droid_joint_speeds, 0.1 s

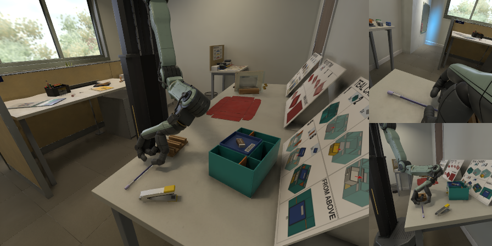R joints 30 17 74 -44 -105 139, 407 -385 798, 5 -41 -91, -98 -21 4, 10, tips 22 35 129, 23 77 130, 8 52 90, -13 49 79. Torso joints 686. Base. Camera 832 -624 1154, -64 64 -41, 73 68 -7

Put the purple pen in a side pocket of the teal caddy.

[0.01, 0.05, -0.24, 0.03, 0.14, 0.13, 0.92, 0.000, 0.000, 0.000, 0.000, 0.000, 0.000, 0.000, 0.000, 0.000, 0.000, 0.000, 0.000, 0.000, 0.000, 0.000, 0.00]
